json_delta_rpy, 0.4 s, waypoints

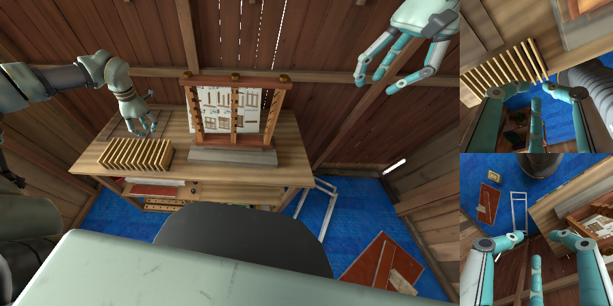R 479 -258 498, 0 -1 -100, 82 58 0, 49, tips 0 -33 147, 28 16 147, -28 16 147. L 488 421 231, 0 0 -100, 20 -98 0, 25, tips 0 21 147, 18 -10 146, -18 -10 147. Base. Camera 93 14 669, 60 10 -79, 16 -99 0

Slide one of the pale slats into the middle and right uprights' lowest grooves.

{"right": {"position": {"x": 6.8, "y": 0.3, "z": -3.3}, "rotation": {"roll": -0.1, "pitch": 0.4, "yaw": 0.0}, "thumb": {"thumb_x": 0.0, "thumb_y": -0.6, "thumb_z": 0.1}, "index": {"index_x": 0.3, "index_y": -0.7, "index_z": -0.1}, "middle": {"middle_x": -0.5, "middle_y": -0.5, "middle_z": 0.0}}, "left": {"position": {"x": 5.2, "y": -0.1, "z": -2.9}, "rotation": {"roll": 0.0, "pitch": 0.3, "yaw": 0.0}, "thumb": {"thumb_x": 0.0, "thumb_y": 0.1, "thumb_z": 0.0}, "index": {"index_x": 0.1, "index_y": 0.4, "index_z": 0.4}, "middle": {"middle_x": -0.3, "middle_y": -0.2, "middle_z": 0.1}}, "base": {"forward": -21.7, "left": 19.5, "turn_left": -4.3}}
